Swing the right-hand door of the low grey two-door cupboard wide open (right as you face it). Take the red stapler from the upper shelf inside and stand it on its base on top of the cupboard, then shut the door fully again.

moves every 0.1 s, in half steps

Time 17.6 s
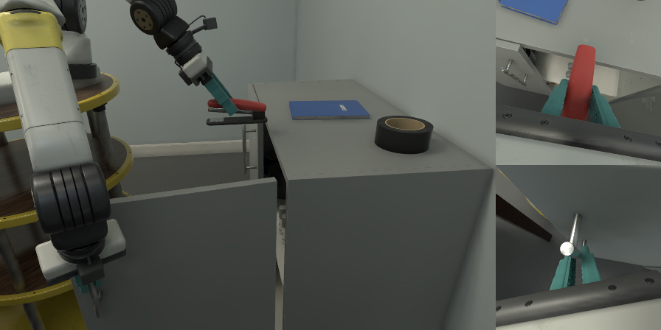C526 R427612366473588539582500557011e410490393 L493560455557582507507504400036e406431440

L606474486499512496500
L609490488497512497500
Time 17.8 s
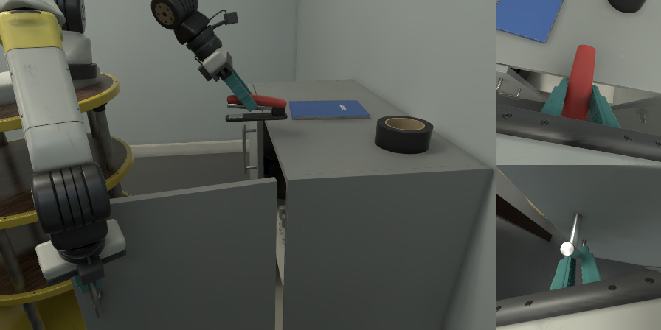C526 R427612366473588538582500557011e410490393 L505559453558581505503504400036e412431444

L609498488498514499500
L607506488499514498500
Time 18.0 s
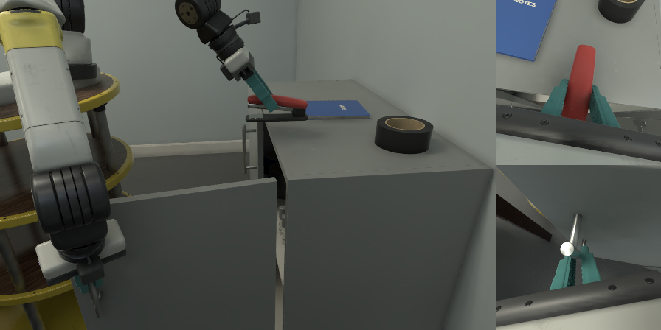C526 R427612366473588538582500557011e410490393 L517559451558581502498504400036e422432448

L601510490499512498500
L589516491498510501500
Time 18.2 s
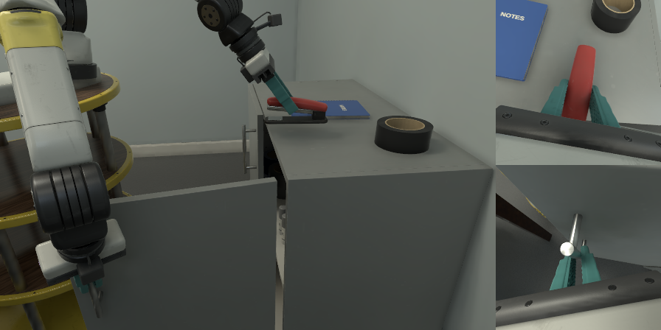C526 R427612366473588538582500557011e410490393 L528561450558581499494504400036e430436452

L574518491498510501500
L554516493498508499500
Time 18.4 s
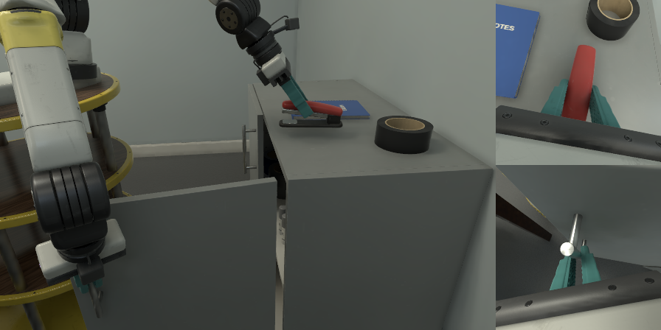C526 R427612366473588538582500557011e410490393 L536563449558582497490503401036e438439457

L536512496498506499500
L516506498
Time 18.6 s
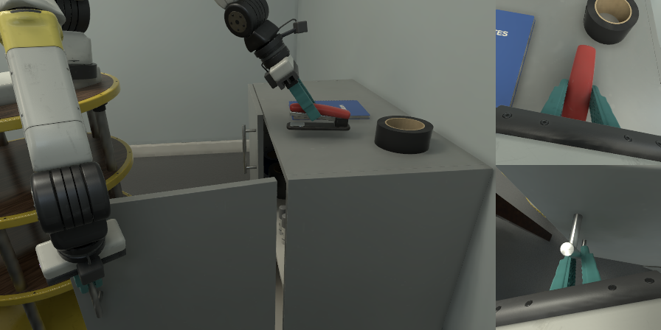C526 R427612366473588538582500557011e410490393 L539564449558581496488503401036e442441459

hold
L498498499
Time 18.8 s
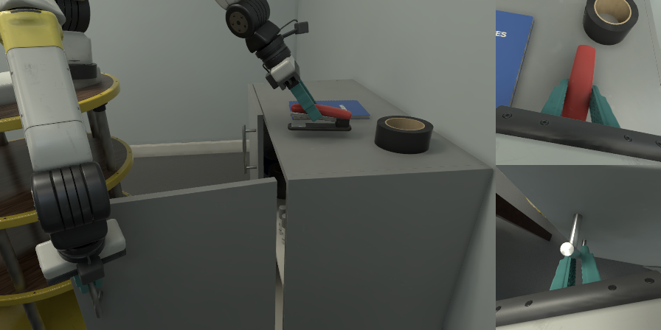C526 R427612366473588538582500557011e410490393 L539565449558581495488503401036e442442460

hold
hold
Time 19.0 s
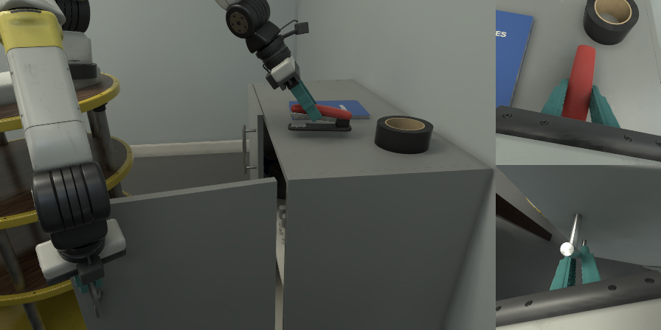C526 R427612366473588538582500557011e410490393 L539565449558581495488503401036e443442460

L496502501
L496510501502500499500
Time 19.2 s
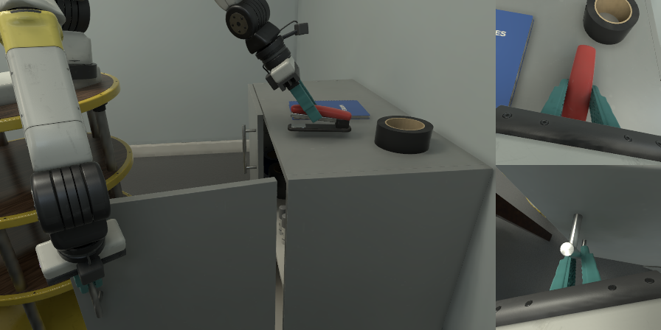C526 R427612366473588538582500557011e410490393 L539566449558581495488503401036e443442459

L498514501
L498514499
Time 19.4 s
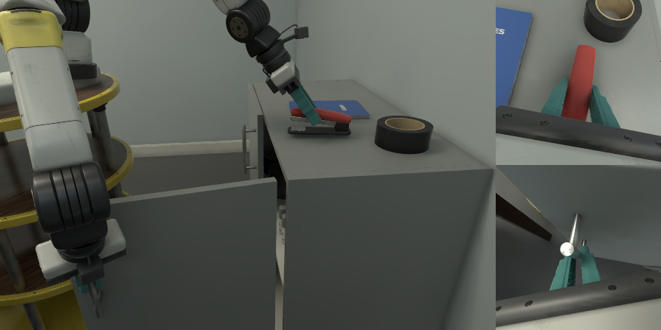C526 R427612366473588538582500557011e410490393 L539568449558582496488504401036e443444458

L498514501
L498512501500500500532
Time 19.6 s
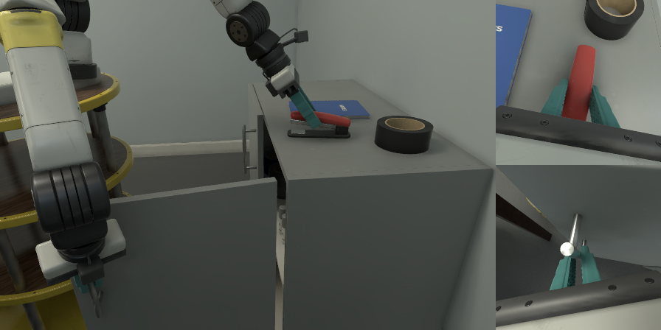C526 R427612366473588538582500557011e410490393 L539569449558582496488504401036e444445457

L499506502
hold
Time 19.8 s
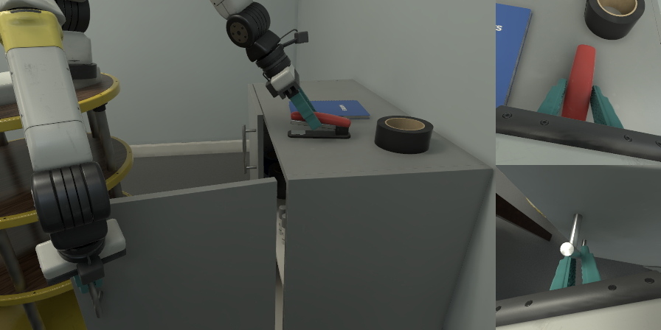C526 R427612366473588538582500557011e410490393 L539570449558582496488504401052e444445457

L498502501
hold
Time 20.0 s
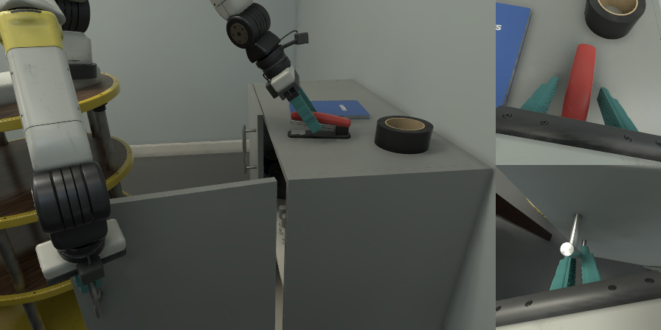C526 R427612366473588538582500557011e410490393 L539570449558582496488504401068e444446457

hold
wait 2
R505494509500502500500 L496492501
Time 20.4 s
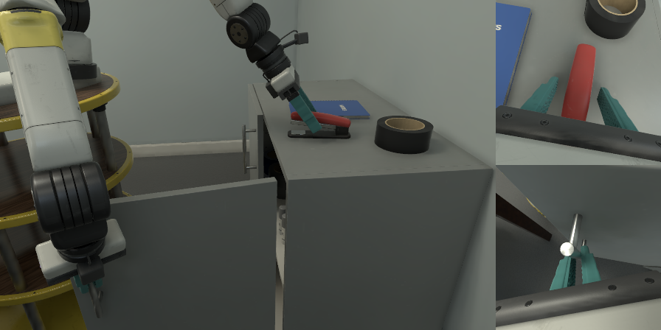C526 R427612366473588538582500557011e410490393 L539570449558582496488504401068e444446457

R501494518500506500500 L492478502
R495494539500512500500 L488456501
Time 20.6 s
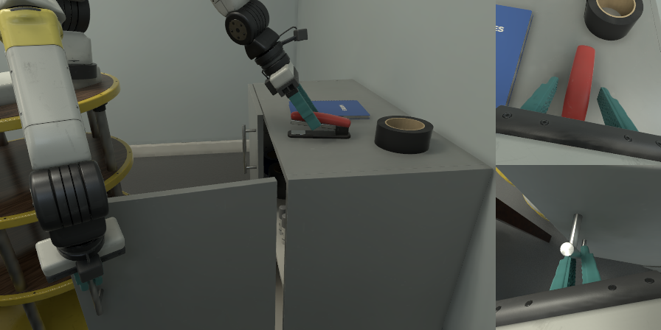C526 R426612369474588539583500555011e410489393 L538567449558582496488504401068e443444457

R489494563500520500500 L482432503
R487494587500528500500 L478420517500498500500
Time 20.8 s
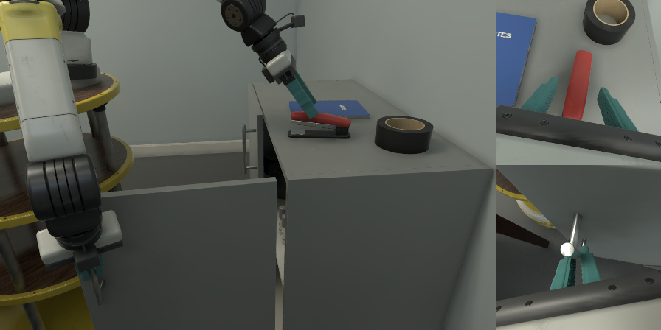C526 R425612376478589541588500547011e411484396 L536559450558581496488504401068e440439460

R490494603500532500500 L476420538501494502500
R496494609500534500500 L476432563499490502500
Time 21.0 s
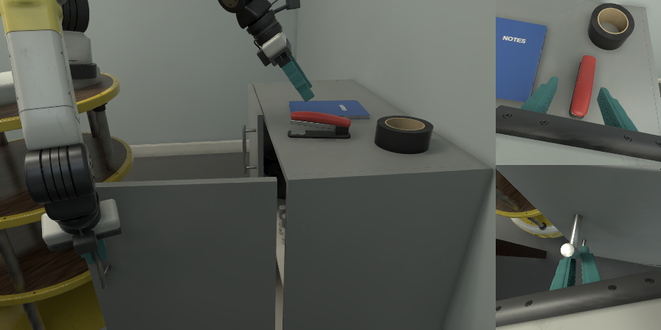C526 R423612387484589543593500536011e411479400 L534551454557582498491503400068e435432464

R503496613502536499500 L480452589499486502500
R510496614502536499500 L484466604499482502500
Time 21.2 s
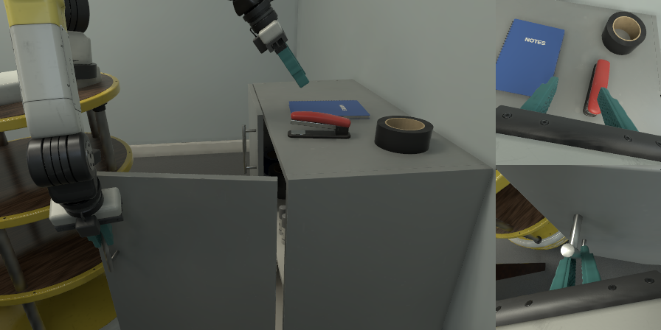C526 R423612399490589544597500523011e411474403 L532546465557582500497503400068e432428470

R518496613502536501500 L485470608499482502500
R525496609502536499500 L483468609499482502500
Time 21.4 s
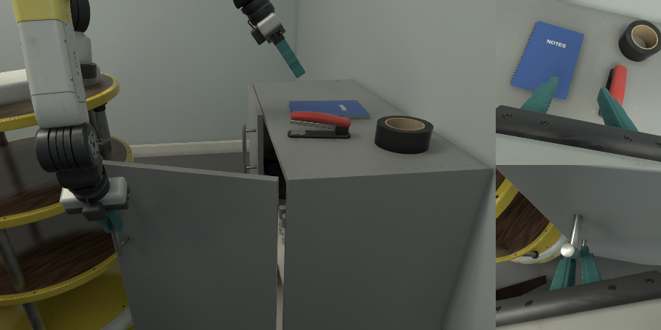C526 R424612411496589545600500510011e412470407 L531543477556583504504502400068e431424477

R533496607502536499500 L483470609499482502500
R539496605502536499500 L483470607499482502500
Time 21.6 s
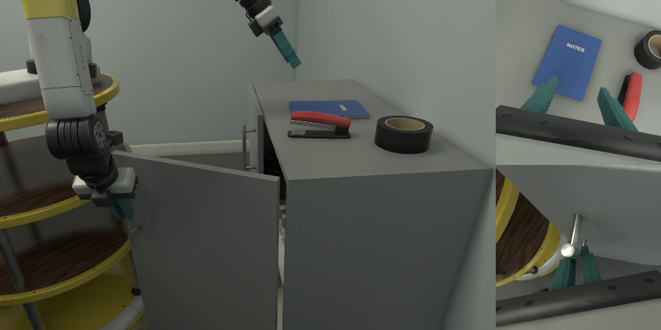C526 R427612423502589546600500497011e412467411 L529540489555583507510501401068e429422483

R546496603502536499500 L483470609499482502500
R553496597502534499500 L483468609499482502500
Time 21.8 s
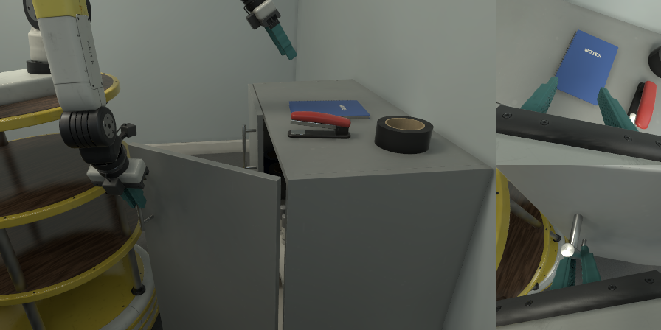C526 R432612434508589545599500484011e412466414 L528536501553584510517501401068e427419490

R558496594502536499500 L483468607498482501500
R563496588502536499500 L484470602500484500500
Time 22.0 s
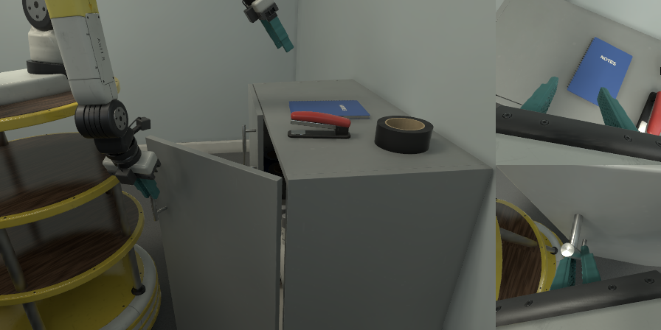C526 R438612445513589544596500471011e413465418 L526533513553584513524500403068e425418497

R568496585502536499500 L485472594501486502500
R574496579502538499500 L487478579499488502500
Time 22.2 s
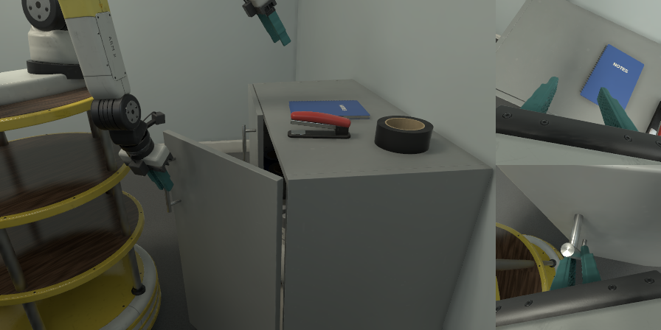C526 R446612454519589542591500458011e414465422 L525531523551585515529500404068e423417502

R580496575502538499500 L490484553498490501500
R584496569501536498500 L493490527500494500500
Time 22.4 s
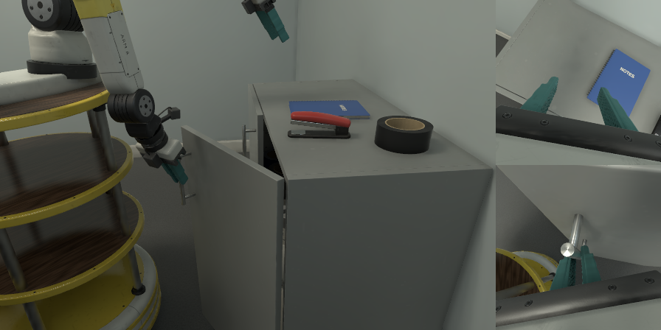C526 R454612462525589539584500446011e416466428 L524529527550585516531500405068e422416505

R587496565501536498500 L496494509
R591496557501536498500
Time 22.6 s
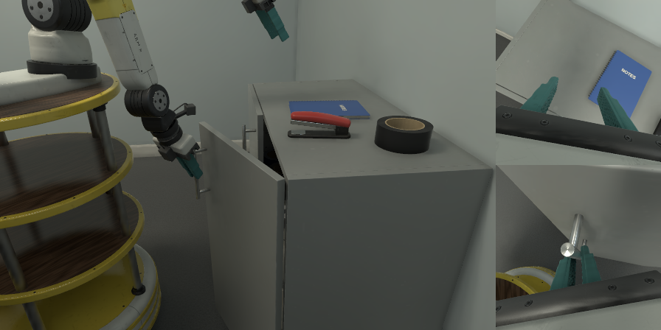C526 R464612469530589535577500436011e417468434 L524529528550585517532500405068e422416505

R596496552501538498500
R596496545499536498500
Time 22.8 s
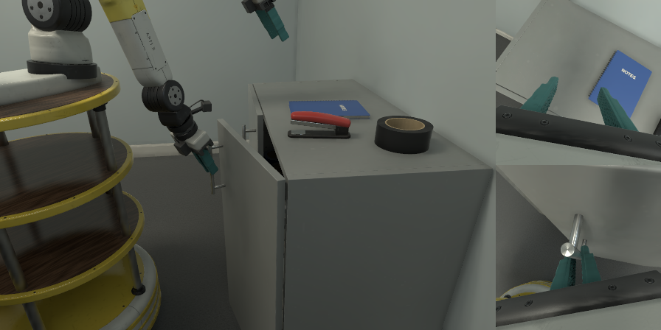C526 R474612475534589531567500426011e418470440 L524529528550585517532500405068e422416505

R596496539499534498500
R586496532501530498500
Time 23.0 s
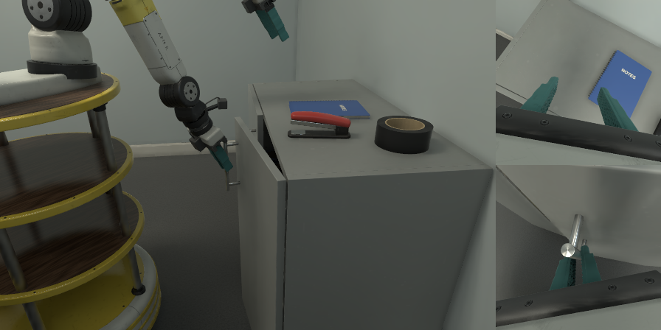C526 R485612479537589526558500418011e419474443 L524529528550585517532500405068e422416505

R571496521501526498500
R554496514502520499500
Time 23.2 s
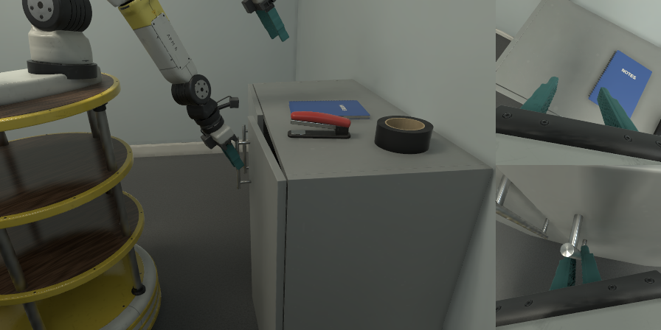C526 R492612481540589523550500413012e420477445 L524529528550585517532500405068e421416505

R541496511499514498500
R529496508499510498500
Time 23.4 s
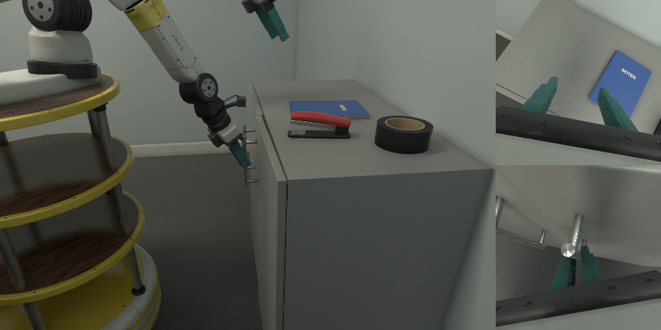C526 R497612482541589521546500411011e421480446 L524529528550585517532500405068e421416505

R519496507502508499500
R514496504502506499528
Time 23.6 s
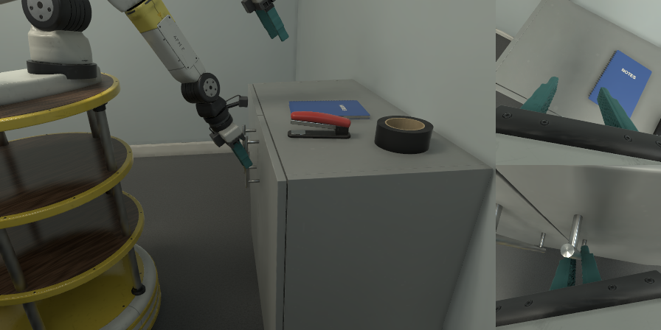C526 R497612482541589520543500410012e421481446 L524529528550585517532500405068e421416505

hold
R512496505
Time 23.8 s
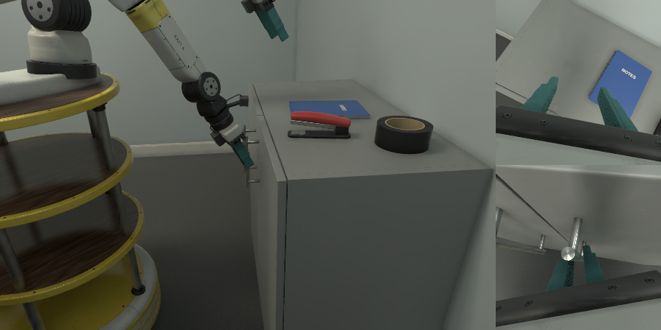C526 R499611483542589520543500410028e421481447 L524529528550585517532500405068e422416505

R505498503 L498498499
R493498498500500500500
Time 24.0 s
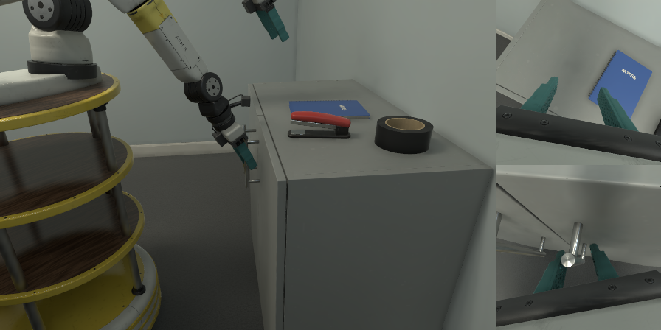C526 R499612483542589520543500410040e421481447 L524529528550585517532500405068e422416505

L496496499
R496498501
